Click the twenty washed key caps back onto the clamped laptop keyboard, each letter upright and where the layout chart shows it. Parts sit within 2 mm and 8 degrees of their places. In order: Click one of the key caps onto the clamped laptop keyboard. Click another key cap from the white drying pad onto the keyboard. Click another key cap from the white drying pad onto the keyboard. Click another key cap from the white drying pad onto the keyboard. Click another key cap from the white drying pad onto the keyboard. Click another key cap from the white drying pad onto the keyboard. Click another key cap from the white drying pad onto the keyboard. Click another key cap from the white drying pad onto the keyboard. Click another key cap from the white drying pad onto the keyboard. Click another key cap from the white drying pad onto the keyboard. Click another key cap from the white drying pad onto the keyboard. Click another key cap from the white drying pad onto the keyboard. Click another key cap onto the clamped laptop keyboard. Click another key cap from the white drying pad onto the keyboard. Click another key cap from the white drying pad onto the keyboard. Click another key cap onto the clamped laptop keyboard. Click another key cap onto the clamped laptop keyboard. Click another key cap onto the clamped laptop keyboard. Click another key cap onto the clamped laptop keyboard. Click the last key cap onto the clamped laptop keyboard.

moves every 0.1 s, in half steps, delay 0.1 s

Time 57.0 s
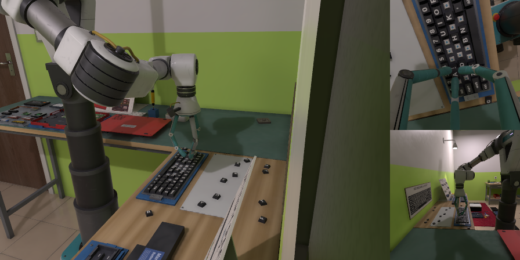C522 R491611472500600500458500591014t500486699i512507699m489506699e456526387

R492524535
hold
hold
R498502502
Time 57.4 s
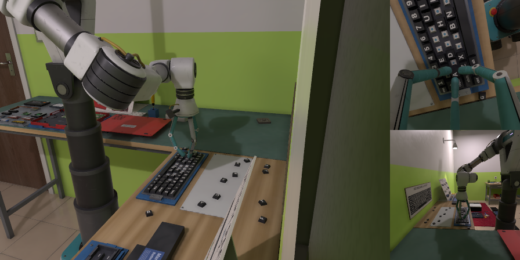C522 R490615479500600500459500591014t500486699i512507699m489506699e458530394

hold
hold
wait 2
R498498502t500501499i498498499m501499499
Rt500501500i500500501m500500501
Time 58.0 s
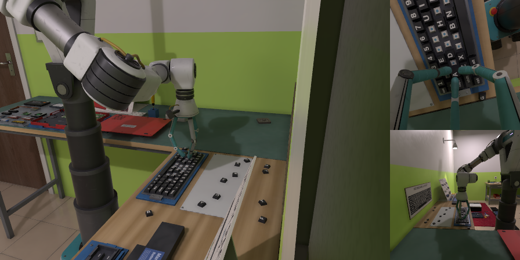C522 R490615479500600500459500591014t500486699i512507699m489506699e458530394

Rt500499500i501501500m499501500
Rt500498500i502501500m499501500
Rt500497500m498501500
Rt500497500i503502500m497501500
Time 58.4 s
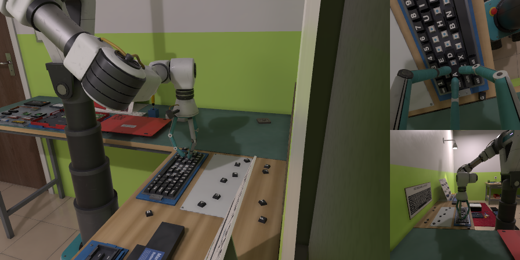C522 R490615479500600500459500591016t500485699i513507700m488507699e458530394

Ri503502500m497501500
R498498502i503502500
hold
hold
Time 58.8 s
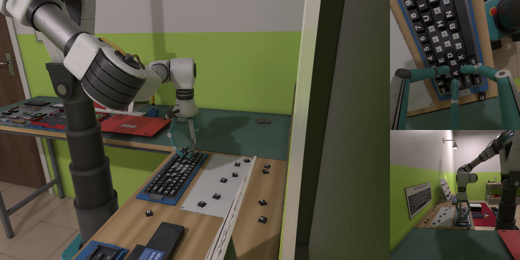C522 R490615479500600500459500591023t500482699i516509699m485508699e458530394

R496496504t500502500i498498500m503499500e504492498
R496494504t500504500i496497500m505498500
R496492504t500504500i496497500
R498492504t500504500i495498500m504497500
Rt500504500i495498500m504497500
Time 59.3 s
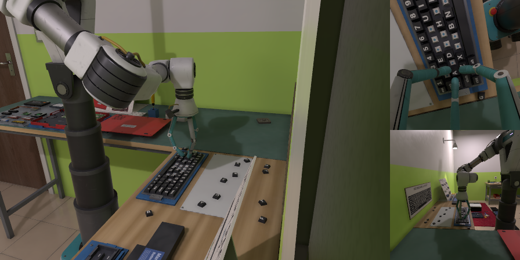C522 R489614479500600500459500591015t500485699i513507700m489507699e458530394

R500500502t500504500i496498500m504497500
R500506502t500504500i496497500m505498500
R498512502t500504500i496497500m505498500
R498514502t500504500i496497500m504498500
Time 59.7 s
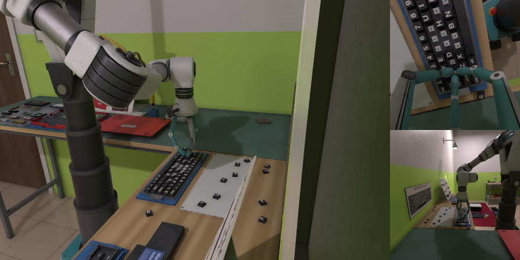C522 R489614479500600500459500591004t500491699i508504700m494503700e459529394

R498516502t500504500i495498500
R498518500t500505500
Rt500506498i491496497m508496497
Rt500516493i478489490m521488490
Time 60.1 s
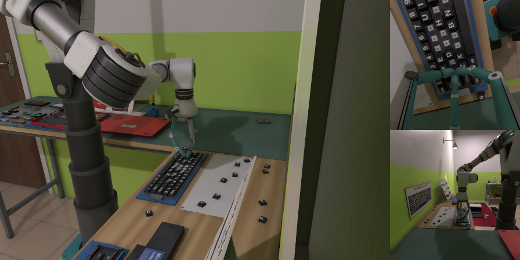C522 R489615479500600500459500591000t500493700i507503700m495502700e458530394

Rt500526488i467482482m533481481
Rt500526487i466481481m534480480
hold
R496502498t500521490i471484484m529483484
R498482498t500506496i488494493m512493493
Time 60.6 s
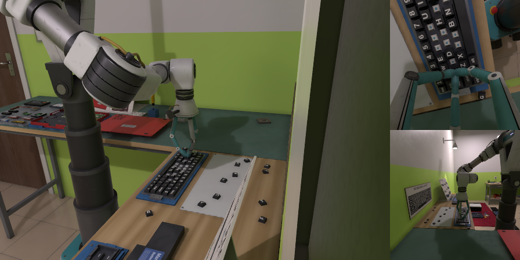C522 R490615479501600500459500591000t500496698i505502698m497502698e458530394

R517470494t500488501i508506500m491505500
R549462488t500482502i515510501m483509501
R586470478
R615482470500498500500
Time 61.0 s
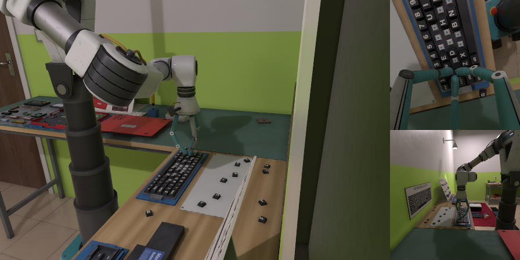C522 R492612478500600500459500591015t500484699i511507698m489506698e459528394

R637492464
R645496463
R641502463500498498500
R627512467
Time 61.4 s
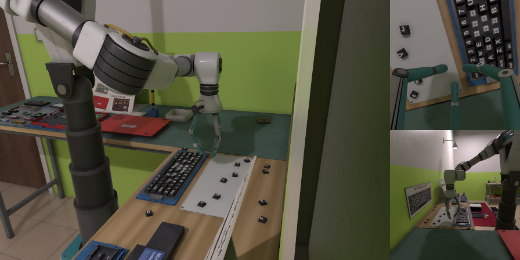C522 R512610473500600500458500591032t500477700i519511699m480511700e464523396

R602520474500498498500
R568526482
R539522489
hold
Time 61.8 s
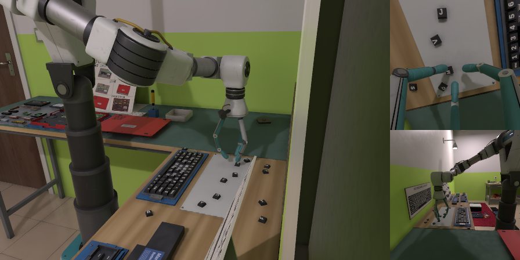C522 R530613468500600500457500590033t500477700i519511699m480511700e469521402

hold
hold
R498500502
hold
hold
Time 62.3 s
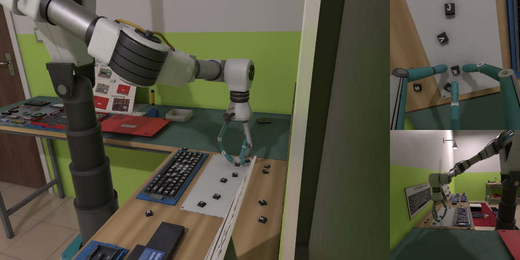C522 R532615467500600500457500590033t500477700i519511699m480511700e469521403

hold
R498512502t500506500i496497500m505497500
R498524502i491495500m509495500
R498524502t500506500i496498500m505498500
Rt500505500i496498500m504498500
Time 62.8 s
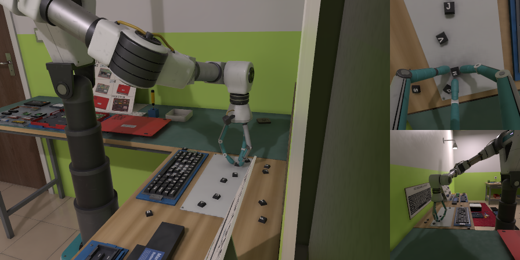C522 R532617467500600500457500590019t500483700i514508699m487508700e469522404

Rt500504499i496498499m504498499
Rt500503499m504497499
Rt500503499i496497499m504497499
R498502502
Rm503498499
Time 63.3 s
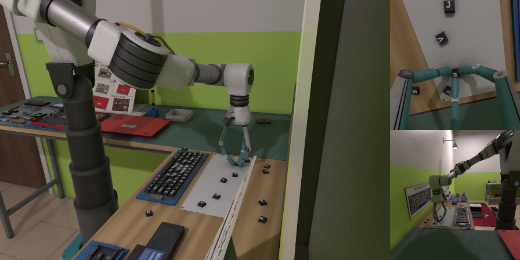C522 R532618467501600500457500590014t500486699i512507699m489506699e469523404

hold
R496494500
R492478501
R473466495e496482470
R442458487
R404460475
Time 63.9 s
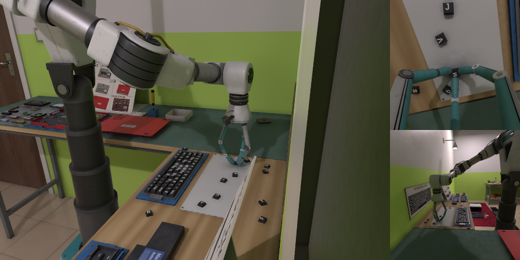C522 R531616467501600500457500590014t500486699i512507699m489506699e468522403

R373464465
R354470461
R344480458
R342490458
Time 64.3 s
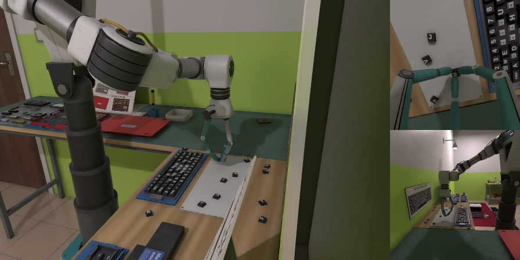C522 R514611462501600500457500590014t500486699i512507699m489506699e461521389

R340498458
R348506460
R361514464
R392522472e438506455
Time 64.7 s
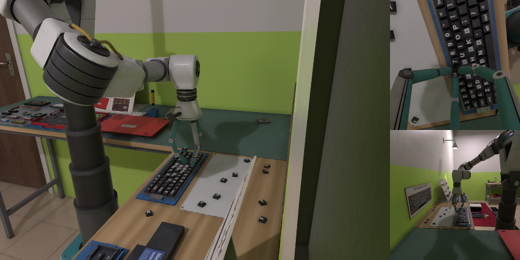C522 R490610455501600500457500590014t500486699i512507699m489506699e447523375

R430526484e459506473
R463524494
R484516500498498502500
hold
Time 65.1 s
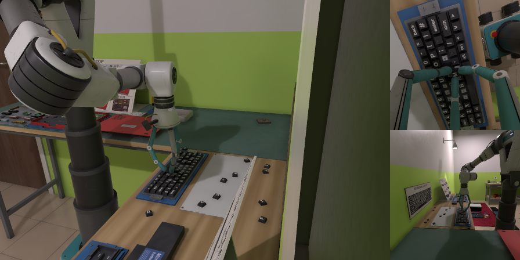C522 R476614451501600500457500590014t500486699i512507699m489506699e439524369

hold
hold
Ri498498499m502499499
R498498502500502500500t500501500i499499500m501500500
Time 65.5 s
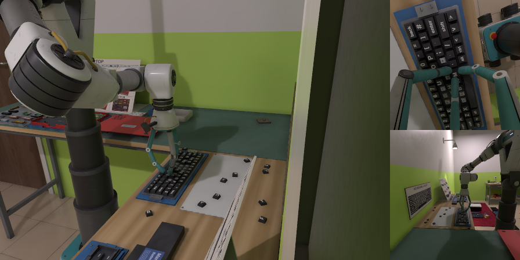C522 R475615451500600500456500590014t500486699i512507699m489506699e439524370

Rt500499500i501500500m499500500
Rt500498500i501501500m499501500
Rt500498500i502501500m498501500
Rt500498500i502501500m498501500
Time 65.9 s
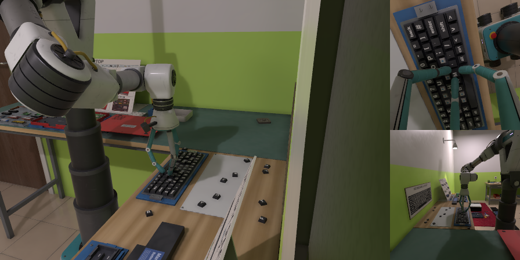C522 R475615451500600500457500590016t500485699i513507700m488507699e439525370

Rt500497500i503502500m496502500
hold
Rt500505500i495497500m504498500
R498494504t500505500i495497500m504498500
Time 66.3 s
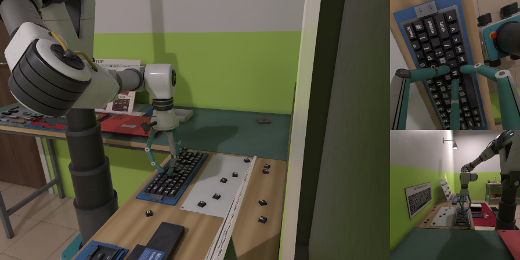C522 R475615451500600500457500590024t500481699i516509700m484509699e439525370

R498492504t500505500i495497500m504498500
R498492504t500505500i495497500m504498500
Rt500505500m504498500
Rt500505500i495497500m504497500
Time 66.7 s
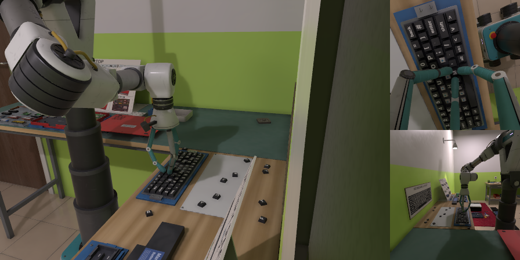C522 R475614451500600500457500590010t500489699i509505700m490506699e439524370

R498502502t500505500i495497500m504497500
R498508502t500505500m504497500
R498514502t500504500m505498500
R498516502t500505498i493496497m506497498
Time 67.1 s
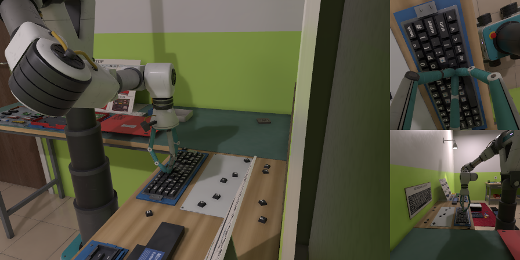C522 R475614451500600500457500590000t500494700i505503700m494503700e439524370

R498518502t500515493i481489491m518490491
Rt500524488i469482483m529483483
Rt500528486i464480479m534481480
Rt500527487i465480480
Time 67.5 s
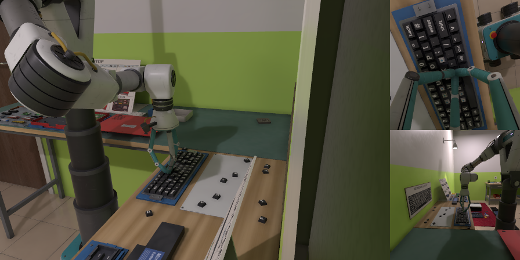C522 R475615452500600500457500590000t500496699i504502699m496502699e439525370

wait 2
R502492498t500523490i469483484m529483484
R507474493t500506496i487493493m511493493
R531464474500506500500t500488500i509505499m491505499
R557464453500510500500t500481501i516509501m484509501
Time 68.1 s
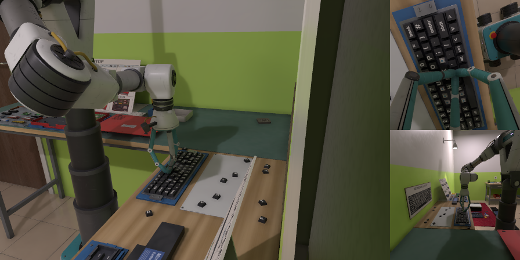C522 R475615451500600500457500590000t500496698i504502699m496502699e439525370

R586476429500516500500i515509502
R608488413500520500500
R621494401500522500500
R623498399500522498500
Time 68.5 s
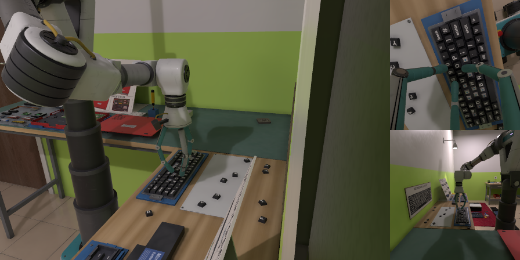C522 R486610442500600500464500593032t500477699i519511700m481511699e439519366

R614506406500522498500
R599516418500518498500
R572522441500514500500
R546526464e513498509
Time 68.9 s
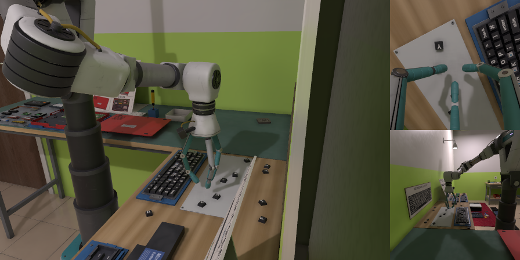C522 R505611426500600500475500597033t500477699i520511700m480511700e441515366

R522518483
R509510495498502498500
hold
hold
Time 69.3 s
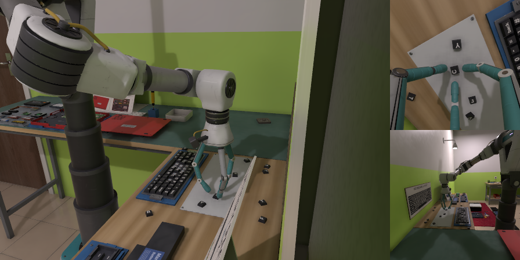C522 R511615421499600500478499598033t500477699i520511700m480511700e443515367

hold
R498512500t500502500i497499500m503499500
R498524500t500508500i495498500m507496500
R498524500500498500500t500510500i496497500m505498500
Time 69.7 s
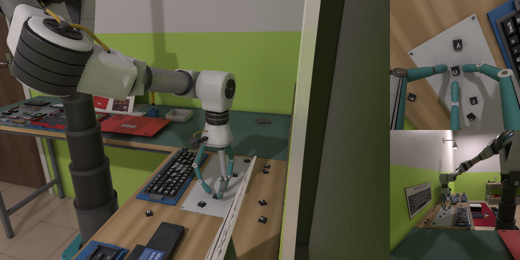C522 R511616421500600500479500598030t500478699i518511700m482511700e443515367

Rt500504500i496497500m504497500
Rt500503500i496497500m504498500
R498502502i496498500m503498500
Rt500504499i497498499m504498499
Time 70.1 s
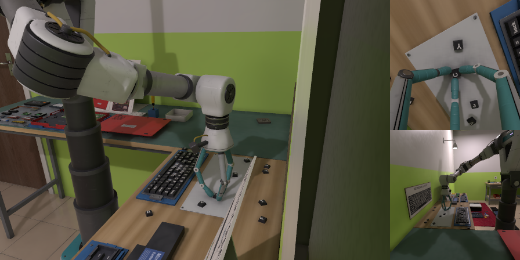C522 R511618421500600500478500597016t500486699i513507699m487507699e443517368

hold
Ri496498499m504498499
hold
R496494504
R495478507
R485466524500498500500
R470458550500494498500
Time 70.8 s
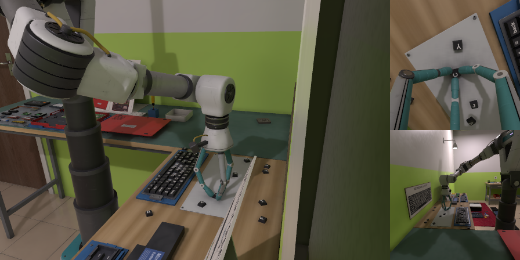C522 R511618421500600500478500597014t500487699i512507699m488507699e443517368

R449460581500490500500
R432464607500486500500
R422472622500484500500
R417482631500482500500
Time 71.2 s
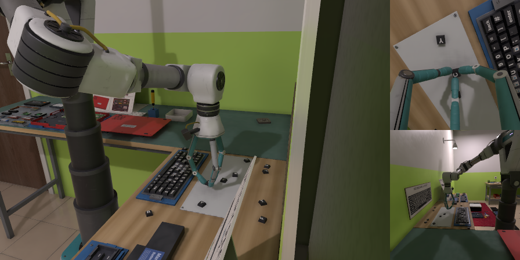C522 R505612431500600500473500596014t500487699i512507699m489507699e443516368

R415490633500482500500
R415496633500482502500e534534550
R418504626500482502500
R427512615500484502500
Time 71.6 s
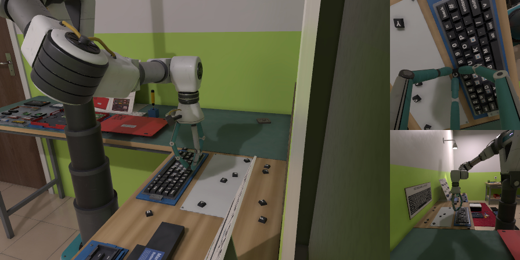C522 R492610452500600500464500593014t500487699i512507699m489507699e447521374

R442522589500486500500
R463526559
R480524533
hold
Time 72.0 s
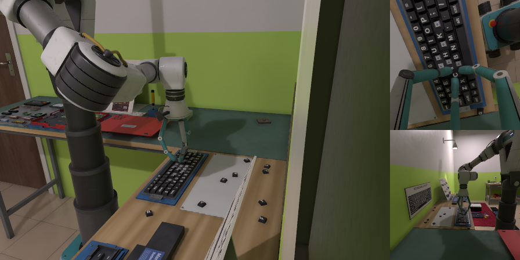C522 R482613467500600500457500590014t500487699i512507699m489507699e451527383

hold
R498502502
hold
hold
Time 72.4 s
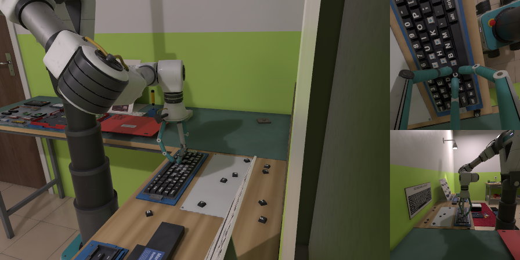C522 R481615469500600500456500590014t500487699i512507699m489507699e451529384

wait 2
Rt500501500i499499500m501499500
Rt500501500i500500501m500500501
Rt500499500i501501500m499500500
Rt500498500i502501500m499501500
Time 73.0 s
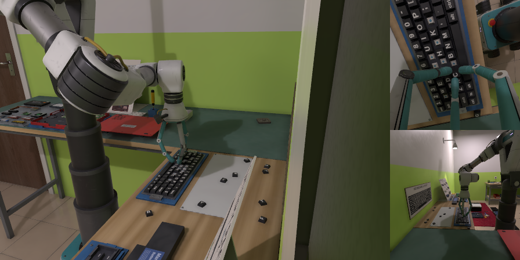C522 R481615469500600500456500590015t500487699i513507700m488507700e451529384

Rt500497499i502501499m498501499
Rt500497500i503501500m497502500
Rt500497500i502501500m497502500
hold
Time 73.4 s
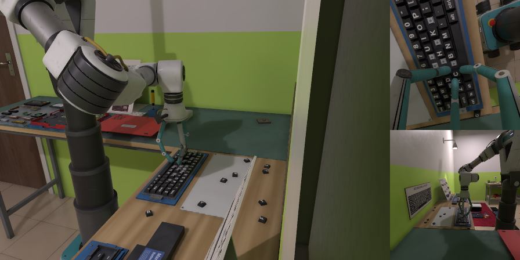C522 R481615469500600500456500590020t500484699i515509699m486508699e451529384

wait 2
R499494506t500502500i498499500m502498500
R497492508t500504500i496498500m504497500
Ri496498500m504497500
R498494504t500504501i496498500m505498500
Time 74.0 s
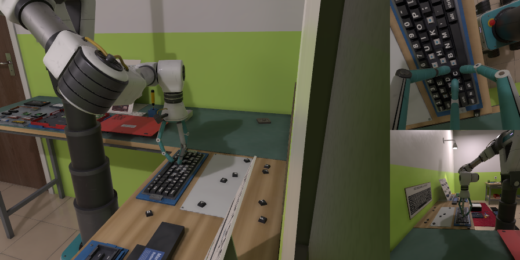C522 R481615469500600500456500590021t500483699i515508699m485508700e451529384

R498496502t500504501i496498500m505498500
R498500502t500505500i496498500m505498500
R498506502t500506500i496498500m504497500
R498512502t500506500i496498500m504497500
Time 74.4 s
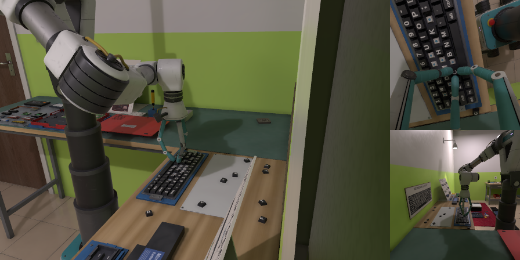C522 R481614469500600500456500590007t500490700i509505699m492505700e452529384

R498514502t500505500i496497500m504497500
R498516502t500504500i496497500
R498518502t500503499i498499499m502498499
Rt500513495i486492494m515491493
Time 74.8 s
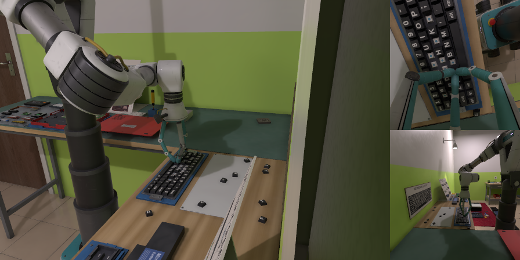C522 R481615469501600500456500590000t500494700i506504700m495503700e451529384

Rt500523490i474485486m527484486
Rt500528487i466481481m534479480
Ri467481481
hold
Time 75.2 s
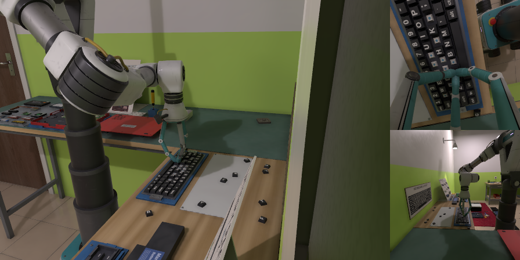C522 R481615470501600500456500590000t500496699i505503698m497503699e451529385

R496502498t500522490i472484485m529482484
R496482496t500506495i488493493m511492493
R503468477500504502500t500487500i508505500m491504500
R516458448500510500500t500481501i515509501m483508501
R530466412500516500500m485509502
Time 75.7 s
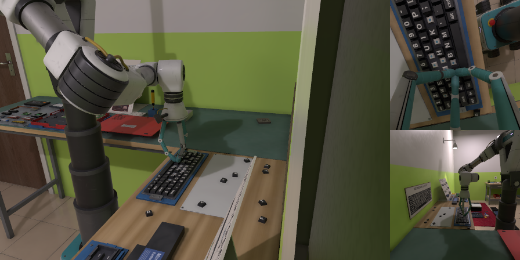C522 R481614469500600500457500590000t500493697i506502697m495503697e451529383

R540478380500522500500
R548490361500526500500t500498501
R549496351500528500500
R553498349498528500500
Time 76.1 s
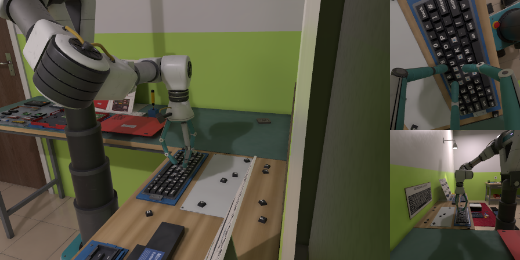C522 R487610452500600500466500594032t500477699i519511699m481511699e445522372

R552500347498528500500e444452438
R551506355498526500500
R545514368500524500500
R534522397500520500500
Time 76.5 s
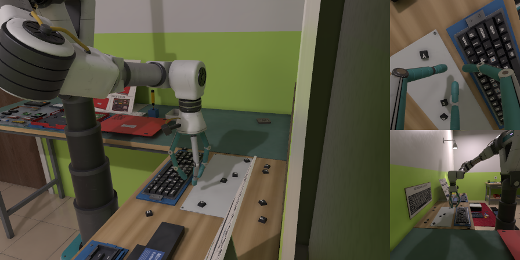C522 R496610428500600500481500598033t500476700i519511699m481511699e436515362

R524528429
R513524460498508498500
hold
hold
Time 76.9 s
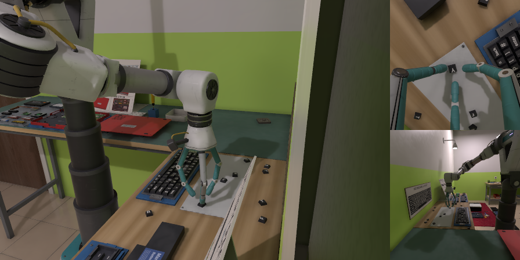C522 R500614414499600501490499599033t500476700i519511699m481511699e432514359

hold
hold
R498512502500498500500t500503500i498499500m502499500
R498524502t500509500i493496500m507496500
